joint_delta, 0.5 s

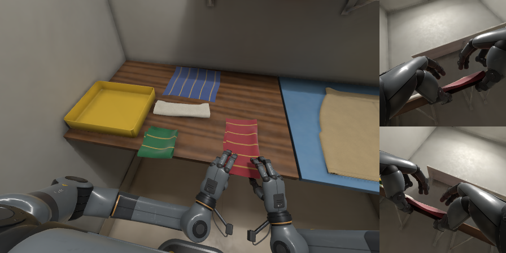R joints 43 66 -114 107 -84 -89 156, 418 -148 7, 84 37 -40, 42 1 91, 54, tips 17 12 124, 27 82 125, 6 83 124, -13 40 66. L joints 24 31 -88 95 -86 -76 131, 422 -68 9, 84 -38 -39, -43 -3 -90, 52, tips 17 -13 124, 27 -82 125, 6 -82 125, -13 -40 66. Torso joints 597. Base. Head 11 50. Camera 125 15 547, 62 13 -77, 20 -98 0

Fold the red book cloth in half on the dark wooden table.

R505517500525497504491488t500506500i500494499m500494500r500500501 L498508503525503502482493t500496499i500506500m500506500r500500501 B500500500
